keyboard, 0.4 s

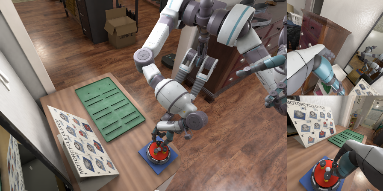R 125 808 411, -21 94 -27, -83 -3 55, 13, tips 21 34 153, 23 82 155, 8 53 91. L 381 342 382, -82 54 -19, -17 9 98, 119, tips 21 14 152, 30 -130 154, 6 -130 154. Base. Camera 899, 4 73 68, 100 -5 0

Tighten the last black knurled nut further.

R> a1 r17 i2 q7 j1 middle 0 1 1
